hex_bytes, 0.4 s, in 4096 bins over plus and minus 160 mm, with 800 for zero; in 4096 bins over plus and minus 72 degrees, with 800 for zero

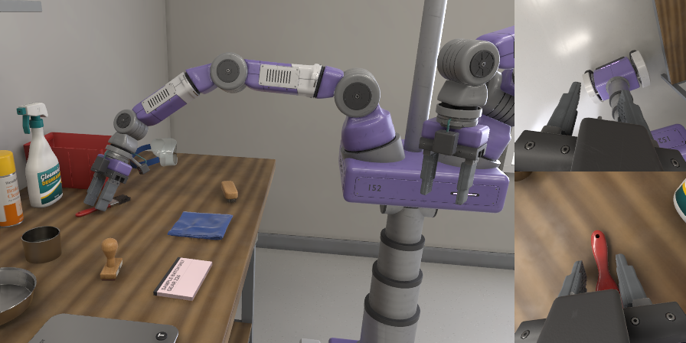R -406 482 1065, -35 83 -44, -79 0 62, 42. L 337 291 729, 0 100 0, -74 0 68, 51. Camera 1404, 1 34 94, 100 -3 0

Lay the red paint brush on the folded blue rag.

800800800800800800F31800800800800800800749
